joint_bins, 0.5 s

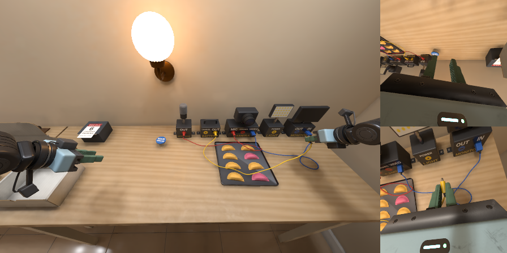R joints 65 78 -47 92 72 -53 15, 556 -543 962, 59 -1 -80, -1 -100 0, 11. L joints 69 90 -53 134 76 -51 20, 429 329 1014, 53 -30 -79, 48 88 -1, 32. Torso joints 457. Base. Head 0 41. Camera 166 0 1382, 75 0 -66, 0 -100 0

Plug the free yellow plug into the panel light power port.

132 106 126 104 119 128 119 0 128 128 128 128 128 128 128 74 128 128 128 128 128 128
